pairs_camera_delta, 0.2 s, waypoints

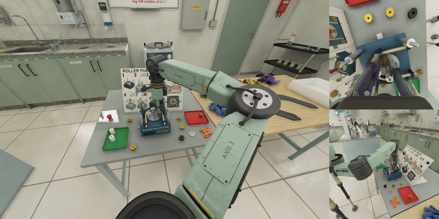R -33 -3 624, 0 76 64, -10 64 -76, 22. Base. Camera 1310, 0 -76 -65

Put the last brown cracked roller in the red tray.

position x=+0 y=-19 z=-16 grip=-7 | base forward=+0 left=+0 turn_left=+0.0
